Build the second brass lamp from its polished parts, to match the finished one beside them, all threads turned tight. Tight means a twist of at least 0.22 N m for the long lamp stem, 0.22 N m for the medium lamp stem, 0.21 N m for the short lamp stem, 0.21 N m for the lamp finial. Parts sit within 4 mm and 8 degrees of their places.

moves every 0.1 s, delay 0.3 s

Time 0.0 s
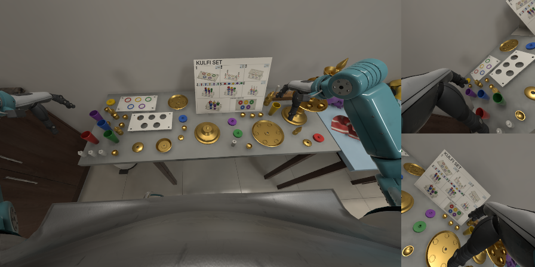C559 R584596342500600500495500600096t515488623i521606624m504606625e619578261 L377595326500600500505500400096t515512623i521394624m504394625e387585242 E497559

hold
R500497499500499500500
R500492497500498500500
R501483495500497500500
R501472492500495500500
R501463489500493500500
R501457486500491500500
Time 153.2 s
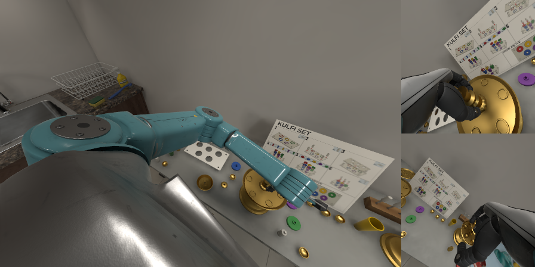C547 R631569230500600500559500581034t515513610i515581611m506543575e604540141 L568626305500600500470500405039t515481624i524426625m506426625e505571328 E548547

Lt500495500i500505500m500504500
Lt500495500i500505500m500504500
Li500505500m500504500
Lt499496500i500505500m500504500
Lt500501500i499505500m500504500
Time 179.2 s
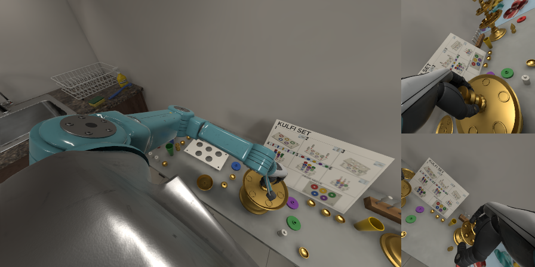C547 R631569230500600500559500581034t515513610i515581611m506543575e604540141 L568627305500600500405500468023t515474624i524436625m507435625e483576338 E548547

L500500500500506501500t502477492
L500501500500515501500
L500501500499525501500i499509497
L499502500499536502500t501476492m500515494
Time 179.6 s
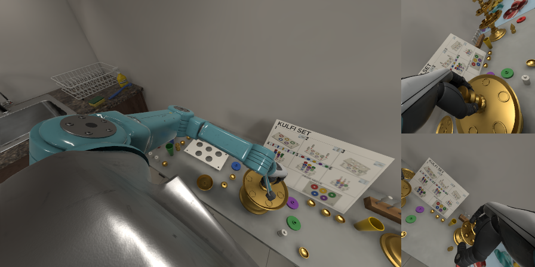C547 R631569230500600500559500581034t515513610i515581611m506543575e604540141 L568627305501600500404501470020t516471624i523437624m506435625e483576338 E548547

L499503499500543502500t501472490i499512496m500517493e502467515
L499503500500543501500t501470488i498513496m500518492
L499503500499539501500t502468486i498514495m500519491
L500503500500538502500
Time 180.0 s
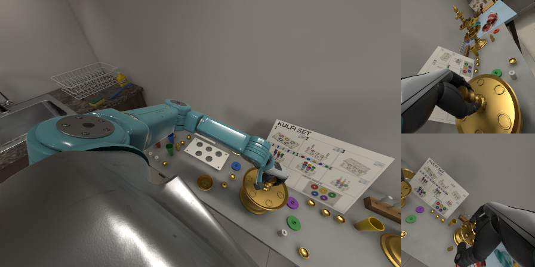C547 R631569230500600500559500581034t515513610i515581611m506543575e604540141 L568627305500600501402500521019t516471624i523438624m506436625e481567343 E548547

L500503500500538502500t502468487m499519492
L500503499500536502500
L499503499501524502500
L499503499501510502500
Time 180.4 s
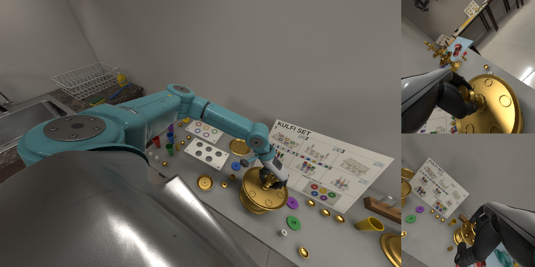C547 R631569230500600500559500581034t515513610i515581611m506543575e604540141 L568627305501600500425501566019t516470623i524438624m507435625e487561344 E548547

hold
L499503499501501502500
hold
hold
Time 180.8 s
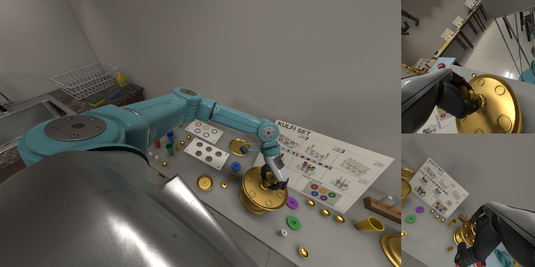C547 R631569230500600500559500581034t515513610i515581611m506543575e604540141 L568627305502600499446502584018t517470624i523438624m505436625e490563342 E548547

L499503499501514502500t500469487i498513495m500519491
L499503499502526502500
L500503499501520502500
hold
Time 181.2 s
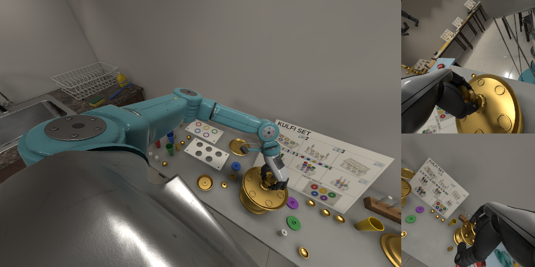C547 R631569230500600500559500581034t515513610i515581611m506543575e604540141 L569627305502600499458502591018t516470624i523438624m505436625e492563341 E548547

hold
hold
Lt499469487
hold
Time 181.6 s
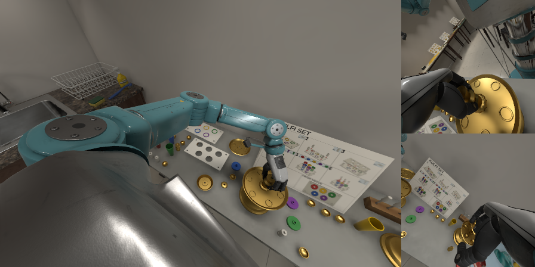C547 R631569230500600500559500581034t515513610i515581611m506543575e604540141 L569627305501600498468502595018t516470623i523438624m505436625e496564339 E548547

L499503499502503501500
L499503499502514501500
L499503499502524502500
L500503499502519502500
hold
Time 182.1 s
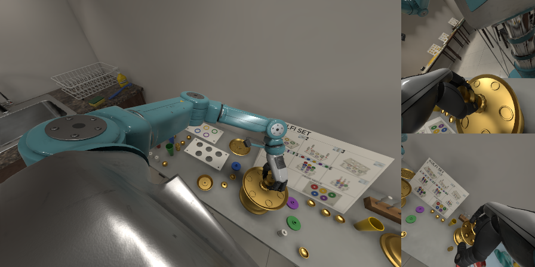C547 R631569230500600500559500581034t515513610i515581611m506543575e604540141 L569627305502600499481502598018t516470623i523438624m505436625e497564338 E548547

L499503499502502501500
Lt498469487
hold
hold
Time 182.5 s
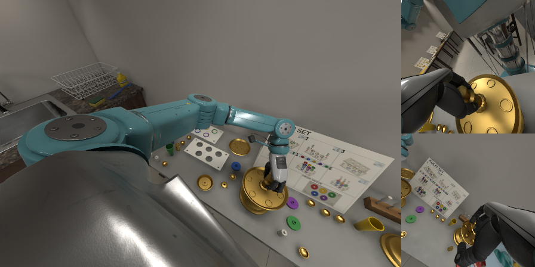C547 R631569230500600500559500581034t515513610i515581611m506543575e604540141 L569627305501600498493502600018t516470623i523438624m505436625e502564335 E548547

L499503499502514501500
L499503499502526501500e526494484
L499503499502520502500
hold
L499502499502503501500t497469487i499513496m501519490
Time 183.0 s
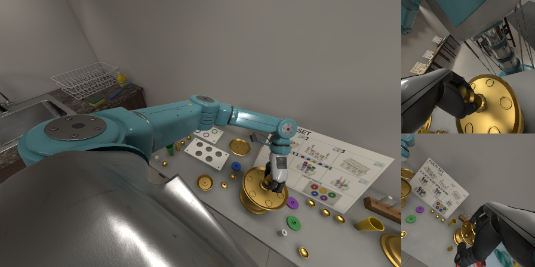C547 R631569230500600500559500581034t515513610i515581611m506543575e604540141 L569627305502600498511502599018t516470623i523438624m505436625e506563332 E548547

hold
hold
hold
L497503500503515501500i497512496m498518491
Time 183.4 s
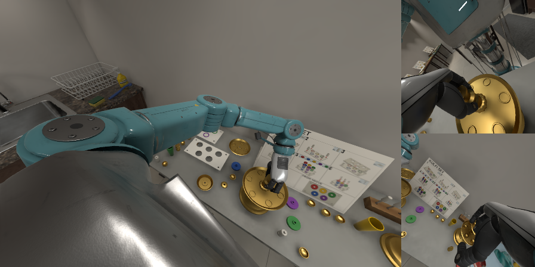C547 R631569230500600500559500581034t515513610i515581611m506543575e604540141 L569627305501600498517502598018t516470623i524438624m507436625e508562331 E548547

L497503500503526501500
L497502500503520502500m498519490
L498502500503509502500
hold
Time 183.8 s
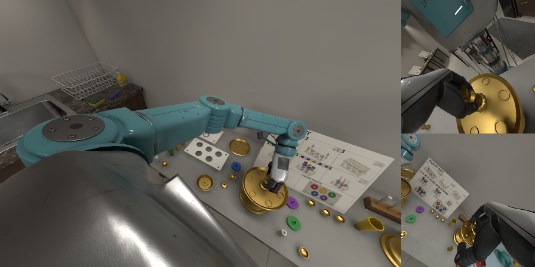C547 R631569230500600500559500581034t515513610i515581611m506543575e604540141 L569627305502600498535501594018t516470623i524438624m507436625e513562327 E548547

hold
hold
L497502500502513501500t495469487m499519490
L497502500502522501500
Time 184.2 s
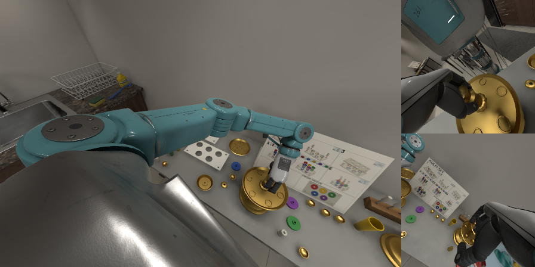C547 R631569230500600500559500581034t515513610i515581611m506543575e604540141 L569627305501600498540501591018t516470623i524438624m506436625e515562325 E548547

L497502500503517501500
L498502500503508501500
L497502501
hold
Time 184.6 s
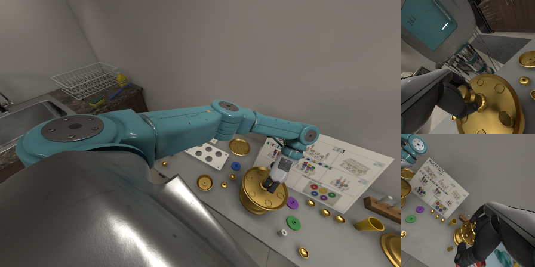C547 R631569230500600500559500581034t515513610i515581611m506543575e604540141 L569628305501600498557501582018t517470624i523437624m505437624e518561321 E548547

hold
Lt495477491i499510497m500514493
Lt497492498i500503499m500505498
Lt500501500i500499500m500499500
Lt500501500i500499500m501498500
Lt500501500i500498500m501497500
